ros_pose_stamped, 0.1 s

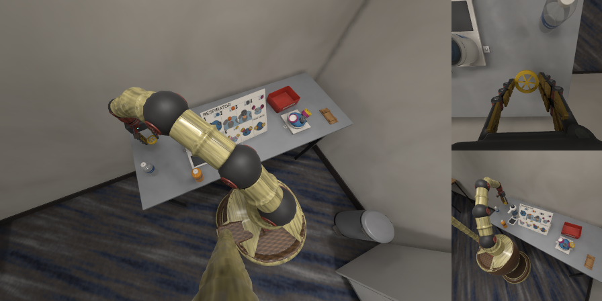R 571 506 142, 1 -3 -100, -15 99 -3, 57. Base. Camera 37 185 934, 40 -11 -91, -25 -97 1
pose: {position: {x: 0.5710, y: 0.5065, z: 0.1418}, orientation: {x: -0.076, y: 0.997, z: -0.014, w: 0.006}}
gripper: {position: 0.0570}
base: {forward: 0.0000, left: 0.0000, turn_left: 0.000}

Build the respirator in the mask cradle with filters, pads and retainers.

pose: {position: {x: 0.5611, y: 0.4572, z: 0.1935}, orientation: {x: -0.076, y: 0.996, z: -0.037, w: 0.003}}
gripper: {position: 0.0470}
